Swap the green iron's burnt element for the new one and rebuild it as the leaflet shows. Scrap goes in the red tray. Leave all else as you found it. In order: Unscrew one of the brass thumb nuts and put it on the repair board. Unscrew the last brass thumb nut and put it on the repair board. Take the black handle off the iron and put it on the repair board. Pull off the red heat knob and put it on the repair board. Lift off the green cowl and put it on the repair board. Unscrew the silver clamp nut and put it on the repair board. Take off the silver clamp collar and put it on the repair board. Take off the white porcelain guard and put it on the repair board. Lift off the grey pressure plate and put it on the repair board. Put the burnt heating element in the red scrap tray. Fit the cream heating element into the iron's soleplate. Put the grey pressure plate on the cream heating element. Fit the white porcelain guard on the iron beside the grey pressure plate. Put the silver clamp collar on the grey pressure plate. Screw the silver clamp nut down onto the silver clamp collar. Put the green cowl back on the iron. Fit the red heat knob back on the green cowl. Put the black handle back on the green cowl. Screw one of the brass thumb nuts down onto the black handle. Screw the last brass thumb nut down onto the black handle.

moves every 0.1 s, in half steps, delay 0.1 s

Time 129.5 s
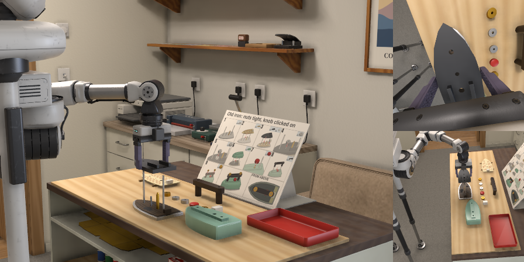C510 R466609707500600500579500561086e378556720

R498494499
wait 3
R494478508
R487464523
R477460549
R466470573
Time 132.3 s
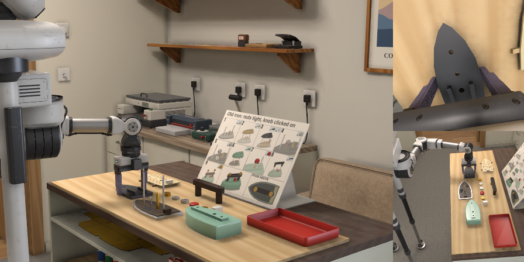C510 R443644756499600500579501561092e363579717

hold
R500500500
hold
hold
R500466500
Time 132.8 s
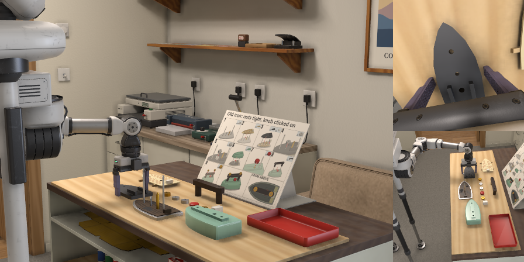C510 R443644756500600500579500561100e363579716

R503434495
R514420471
R526430443500500500497
R536450421
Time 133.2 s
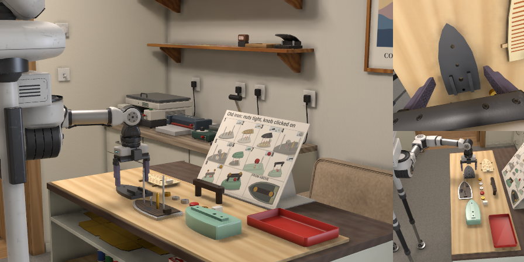C510 R444633753500600500579500561100e363573716

R542468408
R546484401
R547492399
R546500401
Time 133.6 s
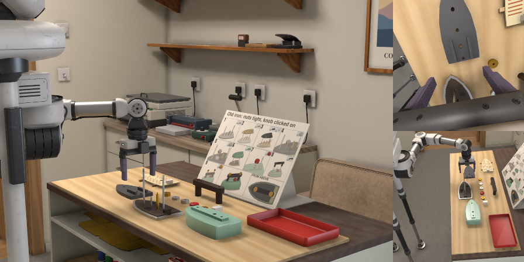C510 R453625735500600501579499561097e365569717

R544504404e543506514
R540512411
R535518422
R527524441
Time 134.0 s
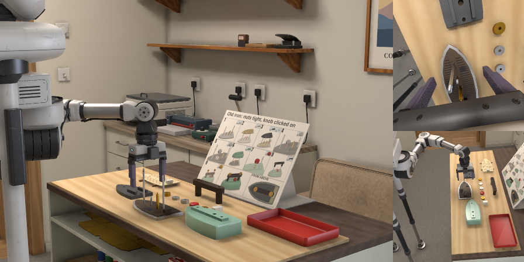C510 R462626716500600501579499561097e373569720

R520526458
R511524476
R506520487
R502512497
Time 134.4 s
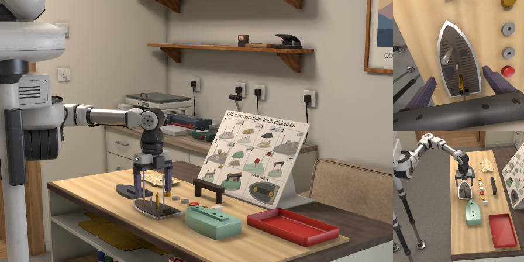C510 R467631706500600501579500561097e378571722

hold
R500500500499500502500
hold
hold
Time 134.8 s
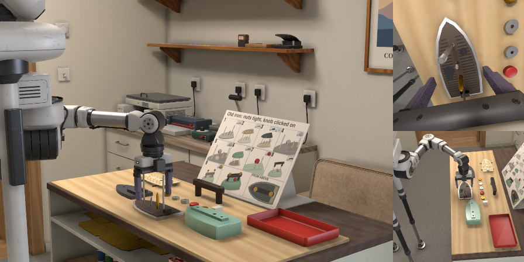C510 R467633706500600500579500561097e379572722

R499516502
R499532502
R500538500
R500532500
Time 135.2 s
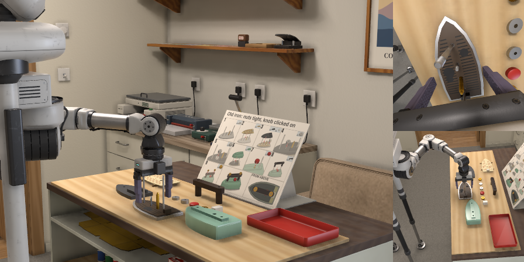C510 R467636706500600500579500561097e379573722

R500522500
R500516500
hold
hold
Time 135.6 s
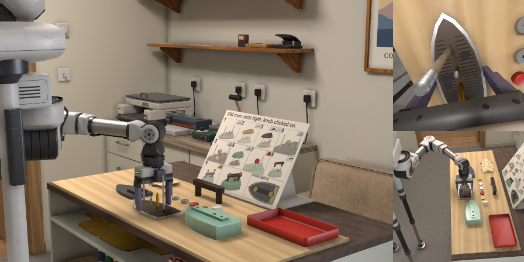C510 R467641706500600500579500561097e379576722

hold
R500500500500500500483
hold
hold
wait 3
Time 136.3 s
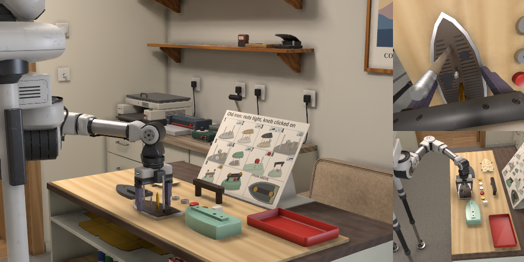C510 R467641706500600500579500561088e379576722

hold
R500500500500500500491
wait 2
R500476500
R500450500
R500430500
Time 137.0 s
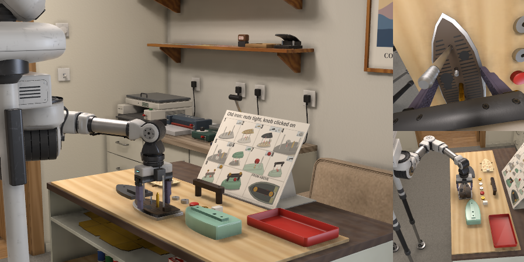C510 R467638706500600500579500561088e379575722

R500422500e496468499
R500418500
R500418500
R500420500
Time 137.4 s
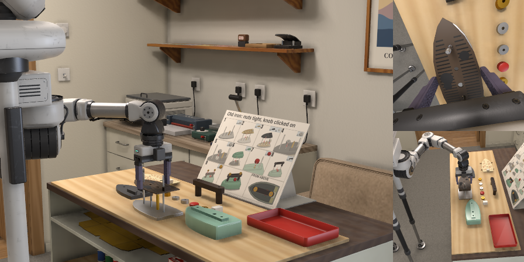C510 R467622706500600500579500561088e379568722

R507422497
R535434483
R571452465
R595474455
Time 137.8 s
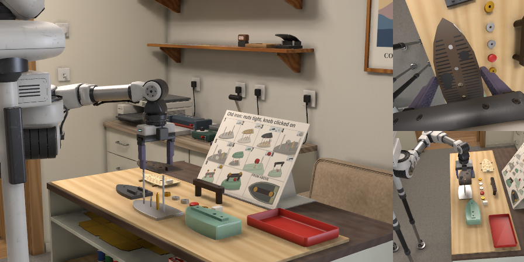C510 R471607703500600500579500561088e382559722

R601488452
R601498452
R603502450
R603506450
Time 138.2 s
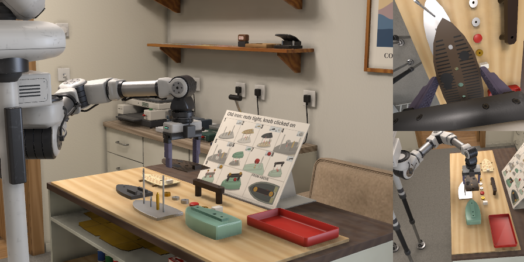C510 R492605694499600500579501561088e406555722

R603508450
R601512449
R601514449
R601518452
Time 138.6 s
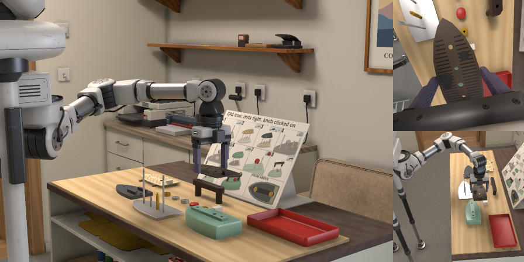C510 R514607683499600500579501561088e429554718

R601520452
R601522452
R600524451
R599530453
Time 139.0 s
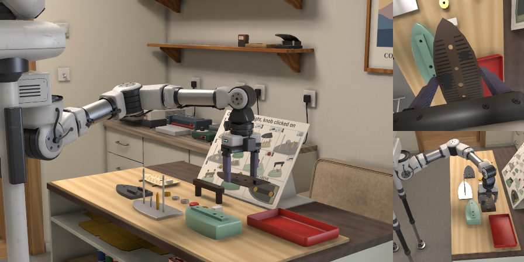C510 R535611674499600500579501561088e450556708

R598534454
R596540456
R593546458
R579550464
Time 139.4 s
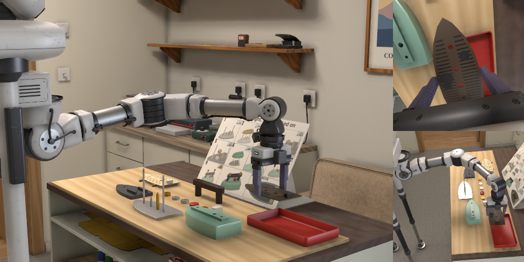C510 R555618664499600500579501561088e468561692

R565552471
R547550480
R529546488
R515536496
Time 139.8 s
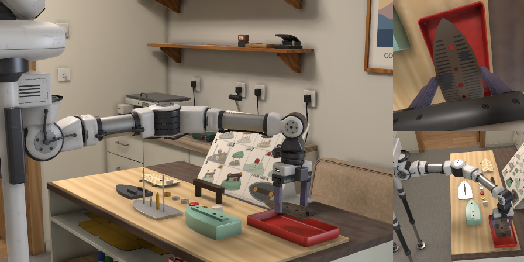C510 R568628658500600500579500561088e479568677

R506524499
R502510501
hold
hold
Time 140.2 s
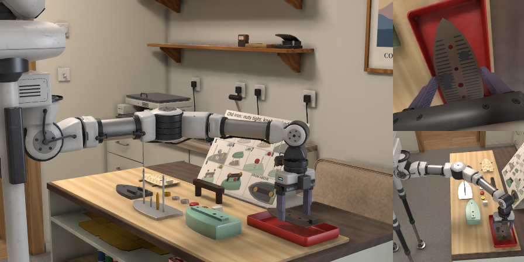C510 R569633658500600500579500561088e481571675

hold
R500502500
R502506501
R503510502
R505512503
R503512502
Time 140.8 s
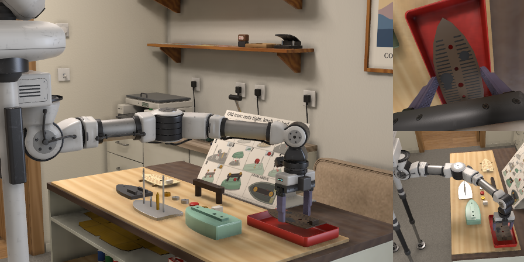C510 R569634658500600500579500561088e481571674

R502510501
R500510500
R500510500
R500510500
